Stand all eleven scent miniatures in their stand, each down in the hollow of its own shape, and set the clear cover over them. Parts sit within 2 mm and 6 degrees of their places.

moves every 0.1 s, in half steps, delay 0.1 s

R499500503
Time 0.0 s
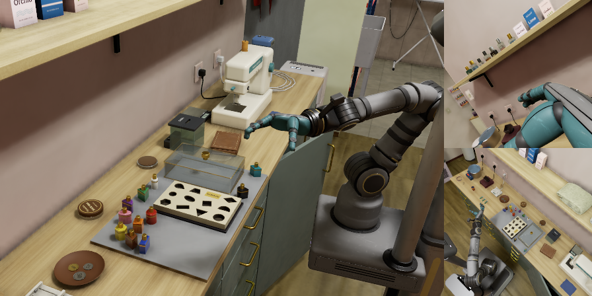C528 R532603457455517412410492544081t513490603i518589604m503590605e645604525

B499504499
B495514495
B490528491
B486541487
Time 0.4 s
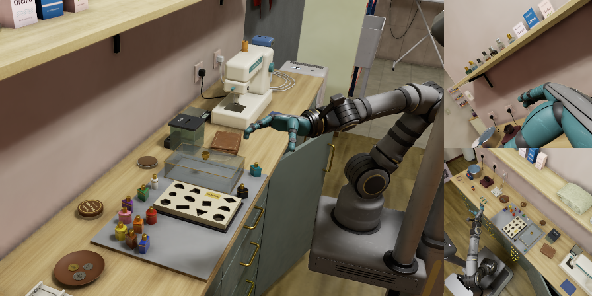C528 R532603455455517413411493545081t513490603i518589604m503590605e645604523

B483551484
B482556482
B481557482
R496498502 B482554482
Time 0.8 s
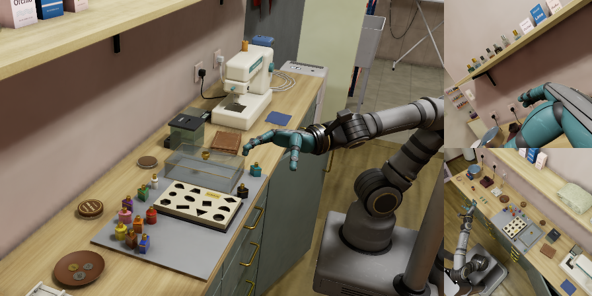C528 R530603435451517415413492549081t513490603i518589604m503590605e646604501

B484548484
B488538488
B492525492
B496511496
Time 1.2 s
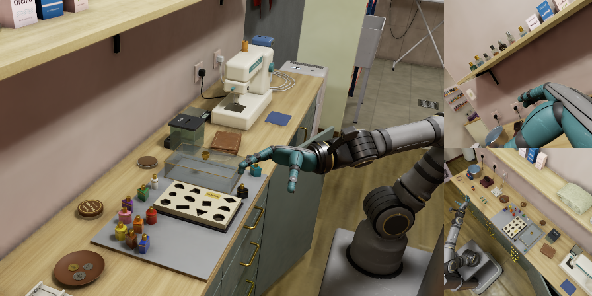C528 R527603419447518417415492553081t513490603i518589604m503590605e646604478

hold
hold
hold
hold
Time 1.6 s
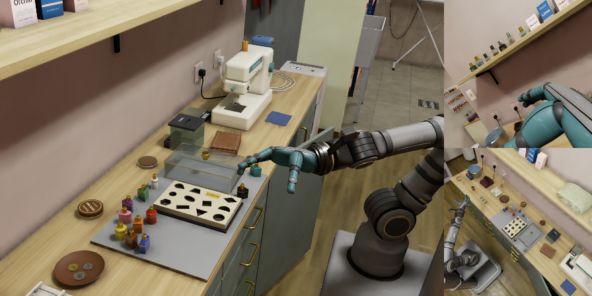C528 R527603419447517417416492553081t513490603i518589604m503590605e646604475

hold
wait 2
Ri499500500m500496500
Ri498500500m500476497
Ri496500500m501455480
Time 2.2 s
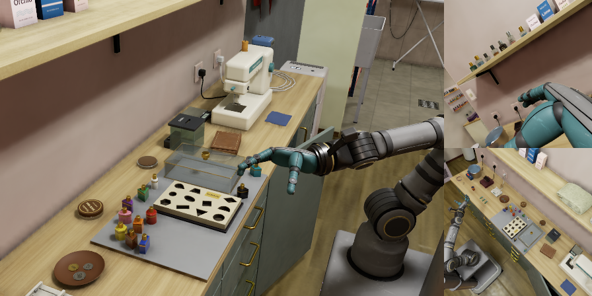C528 R527603419447517417416492553081t513490603i518589604m503589605e646604475

Ri496500500m501455466
Rm501473462
Rm501490476
hold
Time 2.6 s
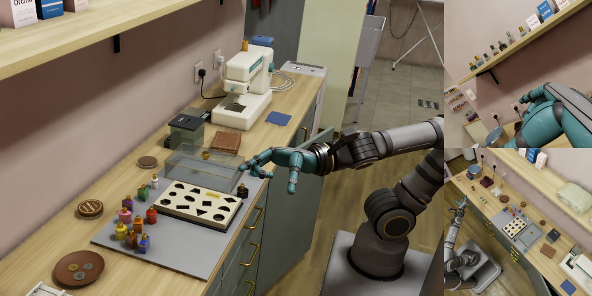C528 R527603419447517417416492553062t513490603i514588604m504539574e646604475

Rm500499497
hold
R496498498500498500500m500500499
R493496485499494503500
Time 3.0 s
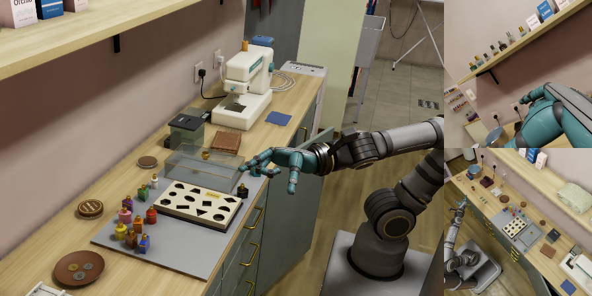C528 R527603419447517417415492553060t513489603i513588604m505536563e646604475

R488492468496486505500
R482486450492480510500
R475474438487476517500e447478490
R465462434479476524500e430476488
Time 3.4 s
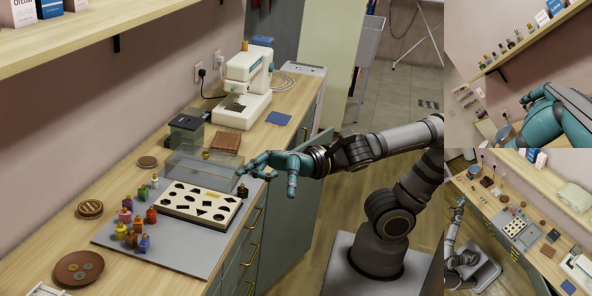C528 R525601412453513413412490546060t513489603i513588604m505536563e642602474

R453450442472482531500e413474491
R436440464463494536500e400478492
R416438496457512537500e388482495
R395446542452536536500
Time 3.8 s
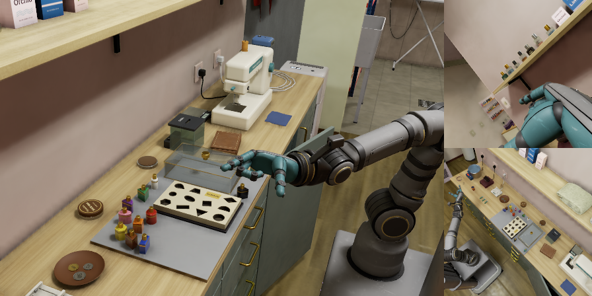C528 R517592402462490408410481540060t513489603i513588604m505536563e628598472

R375472591450562525500
R362512639454588509500
R362564678462608483500e365524520
R375624703470618453500e368536525
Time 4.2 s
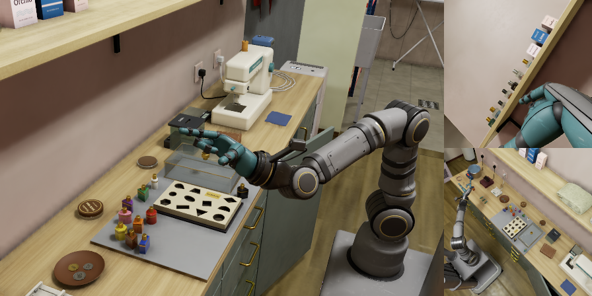C528 R494587418434461436435486575060t513489603i513588604m505536563e607597473

R401678716475620424500e375546533
R434720709480614400500e381556534
R471742690482600385500e391564535
R506742662481584379500e404568534
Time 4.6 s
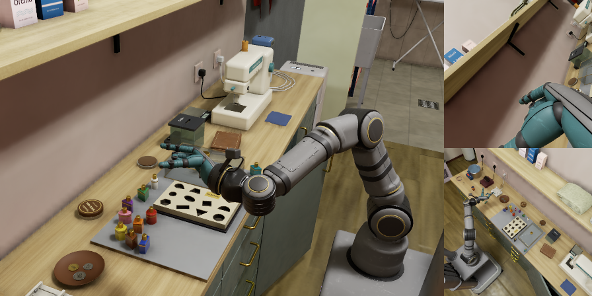C528 R477619456400496501500513599060t513489603i513588604m505536563e585604478

R534724627479566382500e419568532
R553694592476550393500e435562527
R558656561476536409500e449554524
R553616538480526428500
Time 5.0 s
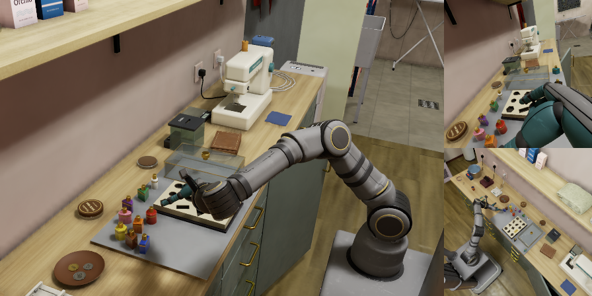C528 R483659479427561532546508589060t513489603i513588604m505536563e570615484

R541576522485516448500
R525542511490510468500
R510516505495504487500
hold
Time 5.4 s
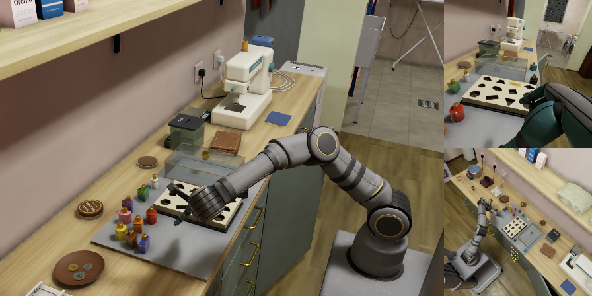C528 R491673482452582532556500583060t513489603i513588604m505536563e565621486

hold
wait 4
R500498504
hold
hold
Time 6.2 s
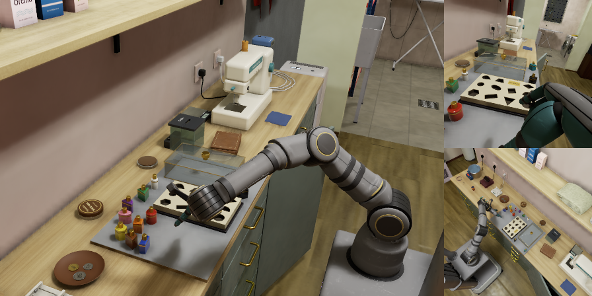C528 R491673482452582532556500583060t513489603i513588604m505536563e565622486

hold
R494496501501498502500t500502501i500498501
R486496504502494503500t500507501i500492501
R470498504504490507500t500512501i500488501
R455504506505486509500t500512501i500488500
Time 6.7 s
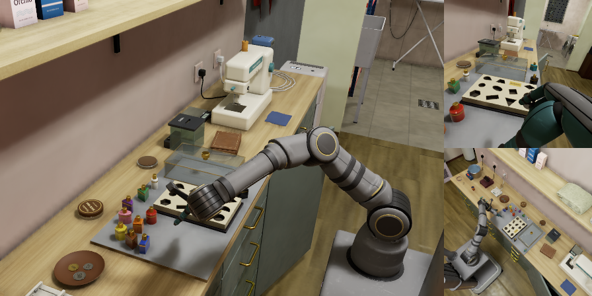C528 R489673483451581532555500584057t513491604i513584605m505536563e565622486

R437512503506482510500i500489500
R424518501507478512500t500506499i500489500
R416528499507478515500t500503498i500489500
R416536499507478515500t500507499i500490500
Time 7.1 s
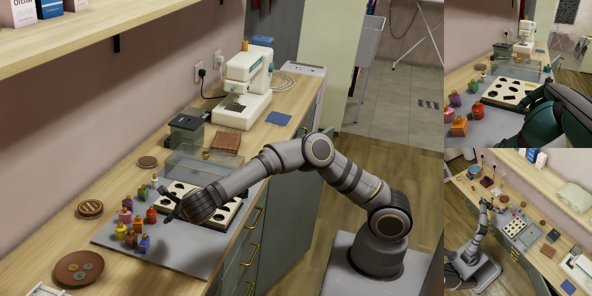C528 R479674483444577529546500589036t513504605i513569606m505536563e561626484

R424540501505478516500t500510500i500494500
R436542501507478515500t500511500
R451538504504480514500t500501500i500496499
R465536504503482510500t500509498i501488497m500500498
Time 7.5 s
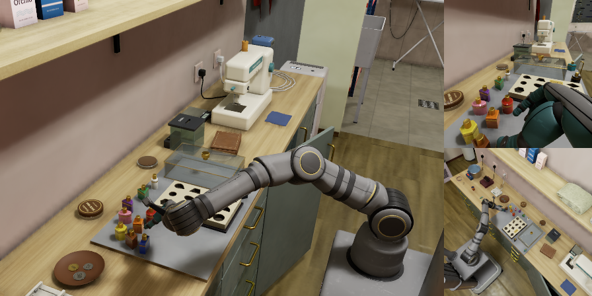C528 R465681483434571524534500594022t513514605i513560606m505536563e557633482

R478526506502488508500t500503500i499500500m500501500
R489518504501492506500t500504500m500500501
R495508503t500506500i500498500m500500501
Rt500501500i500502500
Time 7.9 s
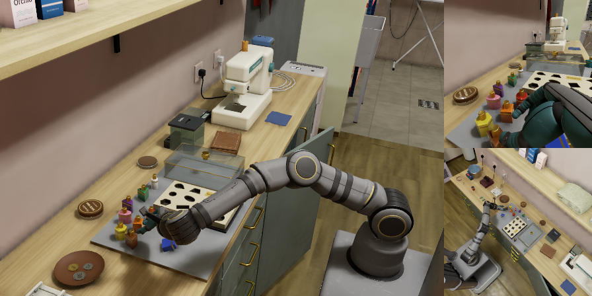C528 R460686483429567520527499596016t513518604i513557605m505537562e556636482

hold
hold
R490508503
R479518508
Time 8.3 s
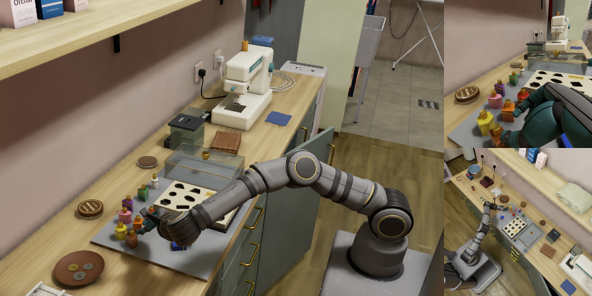C528 R460687483428567519526500597015t513520604i513558605m505537563e556636483

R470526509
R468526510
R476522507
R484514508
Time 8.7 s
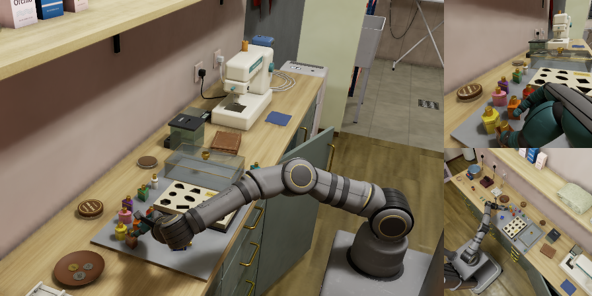C528 R455690484428567519526500597015t513520604i513559605m505537563e553642480

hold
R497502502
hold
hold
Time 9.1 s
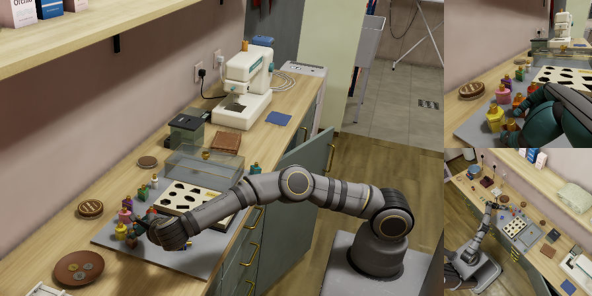C528 R453692485428567519526500597015t513520604i513559605m505537563e552645479

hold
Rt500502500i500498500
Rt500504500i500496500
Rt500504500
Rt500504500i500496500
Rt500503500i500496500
